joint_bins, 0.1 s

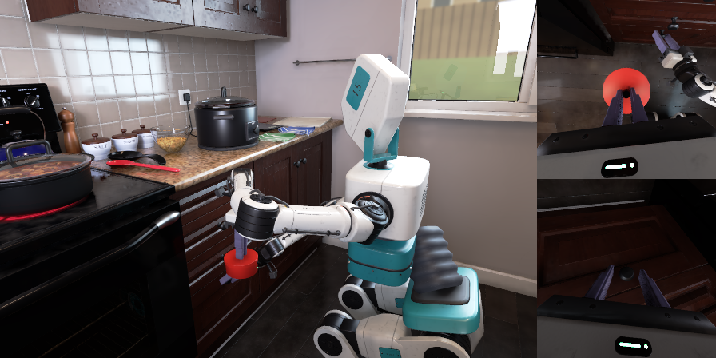R joints 50 -2 -83 59 5 -46 101, 622 109 407, 73 26 -64, 5 90 43, 58. L joints 117 55 -109 112 101 -86 -118, 436 260 662, 7 1 -100, 15 -99 0, 16. Torso joints 21. Base. Camera -139 1048 1226, 48 -82 -31, -87 -50 -3

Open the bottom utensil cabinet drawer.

128 128 128 128 128 128 128 36 128 128 128 128 128 128 128 1 128 128 128 128
